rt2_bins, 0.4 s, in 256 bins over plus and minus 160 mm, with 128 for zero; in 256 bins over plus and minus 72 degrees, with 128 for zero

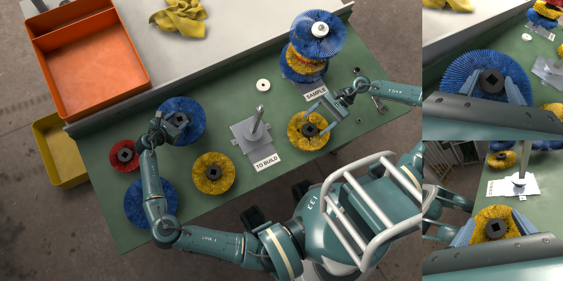R 365 -166 99, -16 81 -57, 98 20 1, 80. L 610 282 94, 39 -71 -58, -87 -49 0, 55. Base. Camera 152 371 1279, 26 -13 -96, -44 -90 0

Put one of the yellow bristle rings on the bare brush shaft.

0 128 128 128 128 128 128 70 103 97 192 129 128 131 151 128 128 128
